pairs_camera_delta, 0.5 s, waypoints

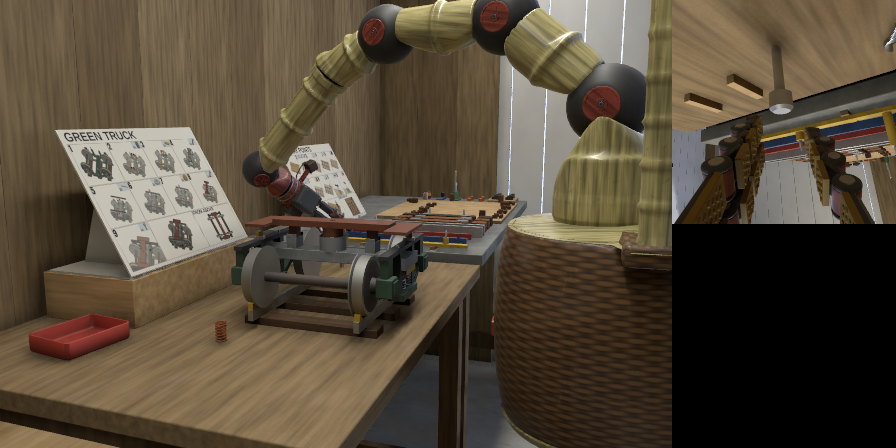R 5 9 1587, 62 47 62, -63 -17 76, 36. Base. Camera 364, -1 -99 -16

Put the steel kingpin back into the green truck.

position x=+7 y=-3 z=+5 rotation rx=-12.8 ry=+8.5 rz=+32.1 | base forward=+0 left=+0 turn_left=+0.0
